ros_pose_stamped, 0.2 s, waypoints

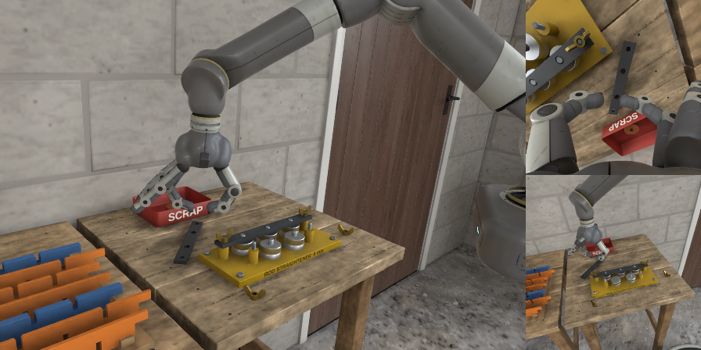R 694 133 79, 2 2 -100, 88 47 3, 24, tips 0 -27 157, 30 124 158, 0 21 159, -30 123 158. Base. Camera 271 875 436, 34 -89 -30, -92 -38 7
pose: {position: {x: 0.6935, y: 0.1335, z: 0.0789}, orientation: {x: 0.515, y: 0.857, z: 0.015, w: 0.005}}
gripper: {position: 0.0243}
thumb: {thumb_x: 0.0000, thumb_y: -0.0268, thumb_z: 0.1572}
index: {index_x: 0.0303, index_y: 0.1239, index_z: 0.1578}
middle: {middle_x: 0.0000, middle_y: 0.0208, middle_z: 0.1588}
ring: {ring_x: -0.0303, ring_y: 0.1228, ring_z: 0.1582}
base: {forward: 0.0000, left: 0.0000, turn_left: 0.000}

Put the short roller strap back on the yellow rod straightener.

pose: {position: {x: 0.7133, y: 0.1343, z: 0.0558}, orientation: {x: 0.566, y: 0.824, z: 0.023, w: 0.015}}
gripper: {position: 0.0232}
thumb: {thumb_x: 0.0000, thumb_y: -0.0258, thumb_z: 0.1572}
index: {index_x: 0.0303, index_y: 0.1249, index_z: 0.1568}
middle: {middle_x: 0.0000, middle_y: 0.0237, middle_z: 0.1598}
ring: {ring_x: -0.0303, ring_y: 0.1248, ring_z: 0.1572}
